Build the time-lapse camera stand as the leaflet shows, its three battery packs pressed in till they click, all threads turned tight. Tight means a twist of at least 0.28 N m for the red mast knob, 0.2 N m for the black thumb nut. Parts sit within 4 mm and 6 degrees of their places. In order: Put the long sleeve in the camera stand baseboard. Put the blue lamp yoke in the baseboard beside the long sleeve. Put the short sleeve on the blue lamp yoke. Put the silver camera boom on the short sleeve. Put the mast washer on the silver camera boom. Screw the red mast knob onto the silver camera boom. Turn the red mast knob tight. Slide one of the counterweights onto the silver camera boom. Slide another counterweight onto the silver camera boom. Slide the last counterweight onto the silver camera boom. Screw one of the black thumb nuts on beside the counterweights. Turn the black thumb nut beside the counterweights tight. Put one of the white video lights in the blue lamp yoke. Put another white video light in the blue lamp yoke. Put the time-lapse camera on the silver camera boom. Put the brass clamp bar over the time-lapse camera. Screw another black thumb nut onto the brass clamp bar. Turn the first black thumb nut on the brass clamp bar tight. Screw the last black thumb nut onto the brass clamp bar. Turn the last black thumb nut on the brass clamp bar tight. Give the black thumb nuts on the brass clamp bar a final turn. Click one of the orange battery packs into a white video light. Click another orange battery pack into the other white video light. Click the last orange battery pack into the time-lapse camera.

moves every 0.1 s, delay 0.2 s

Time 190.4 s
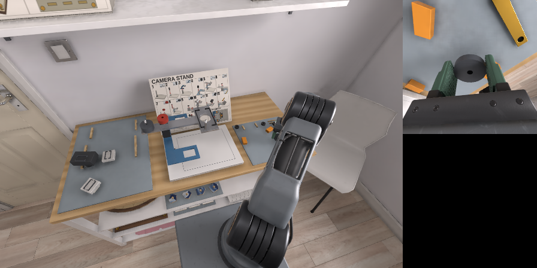C550 R600670387500600501591500459049e567573327 E485550

R458463493
R459463493
R458463492
R458463492
R458463493
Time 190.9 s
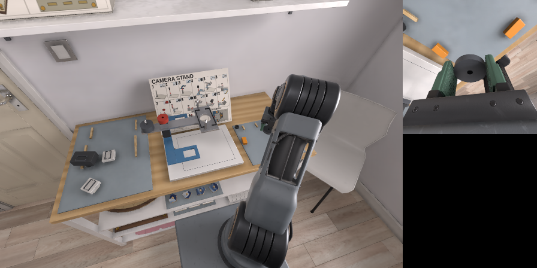C550 R578650383500600501591500459049e553555317 E485550

R458463493
R458463492
R459463492
R459463493
R458463493
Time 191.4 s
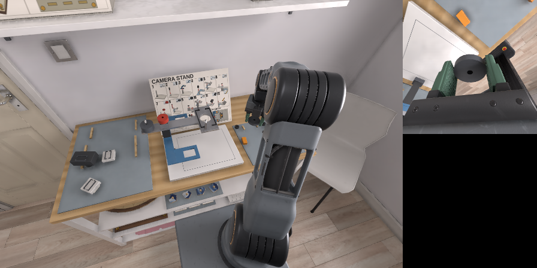C550 R556630379500600501591500459049e541544305 E485550

R458463493
R458464493
R457466493
R454474492
R451482492500500500500
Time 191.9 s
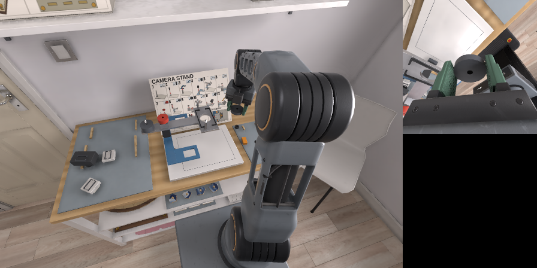C550 R533611375500600501591500459049e533538293 E485550

R448491492
R446497491
R445499490
R445499490
R445500491
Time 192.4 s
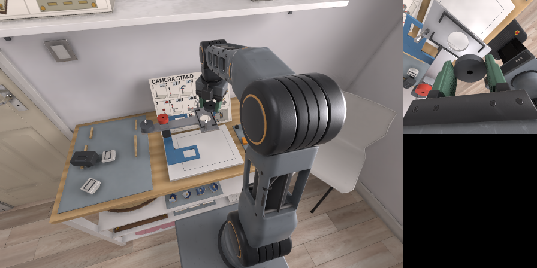C550 R506604370500600501591500459049e528537289 E485550

R445500491
R444500491
R444500491500501500500
R445500491
R445500491
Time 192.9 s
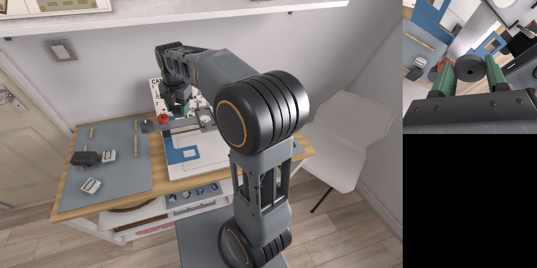C550 R476604365500600501591500459049e520539292 E485550

R450502492
R457505493
R471507495
R484507498
R494503500
